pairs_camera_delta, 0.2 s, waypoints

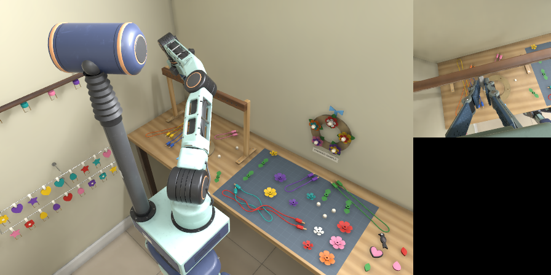R -79 -261 1512, 32 53 79, 72 40 -56, 14. Base. Camera 1123, -7 -76 -65

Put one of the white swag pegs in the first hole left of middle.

position x=+10 y=-8 z=+11 rotation rx=+1.3 ry=+0.0 rz=-0.9 grip=-14 | base forward=+0 left=+0 turn_left=+0.0
